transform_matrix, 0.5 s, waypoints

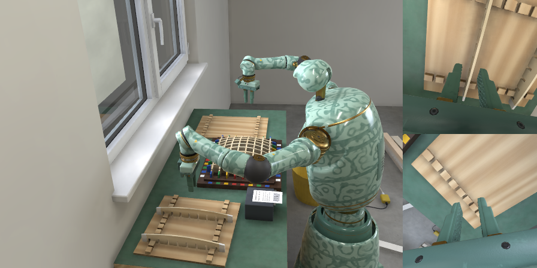R 589 -347 181, 0 0 -100, 98 -18 0, 25. L 525 472 152, -1 1 -100, -21 98 1, 25. Base. Camera -97 1543 1001, 42 -79 -45, -90 -44 -6
right matrix: 0.184 0.983 -0.004 0.589 0.983 -0.184 0.004 -0.347 0.003 -0.004 -1.000 0.181; gripper: 0.025
left matrix: -0.977 -0.212 -0.012 0.525 -0.212 0.977 0.006 0.472 0.010 0.009 -1.000 0.152; gripper: 0.025
base: 0.000 0.000 0.000

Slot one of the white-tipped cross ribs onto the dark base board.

right matrix: 0.184 0.983 -0.005 0.589 0.983 -0.183 0.005 -0.347 0.003 -0.006 -1.000 0.181
left matrix: -0.979 -0.204 -0.005 0.519 -0.205 0.979 0.009 0.487 0.003 0.010 -1.000 0.043
